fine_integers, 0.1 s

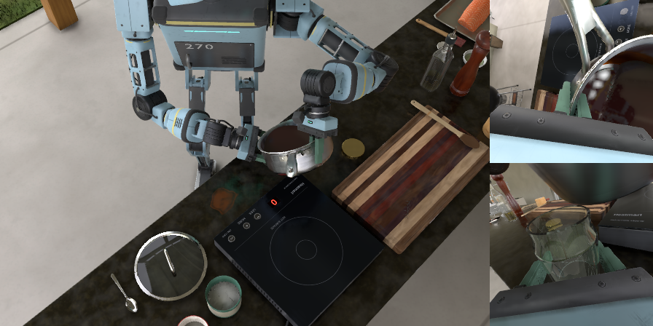R 416 214 51, 13 97 -22, 99 -14 0, 77. L 570 313 252, 63 5 -78, -62 -58 -53, 7. Camera 1308 141 1421, -52 -2 -85, -3 100 0
41613,21404,5051,-14844,-12889,-11852,7723,57026,31260,25193,-23854,12126,-8101,698

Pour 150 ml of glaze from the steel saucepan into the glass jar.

41517,21366,5052,-14852,-12883,-11839,6745,56790,31166,25729,-24237,12173,-8068,19
